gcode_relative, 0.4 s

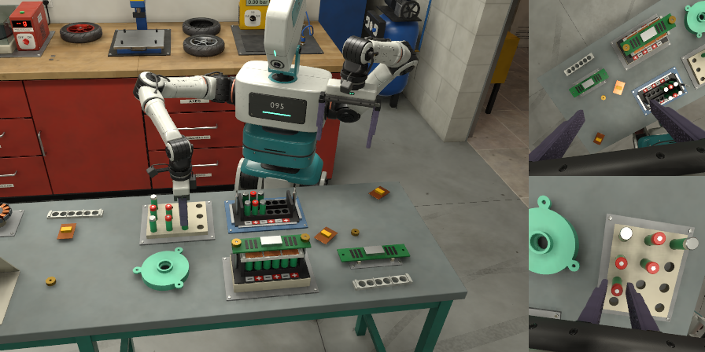R 526 -211 68, 0 0 -100, -93 -38 0, 36. L 437 250 395, 0 0 -100, 0 -100 0, 128. Base. Camera 1633 279 1094, -80 -17 -58, -23 97 4

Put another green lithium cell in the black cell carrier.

T1 G91 G1 X0.0 Y0.0 Z0.0 A0.0 B0.0 C0.0 S11.9
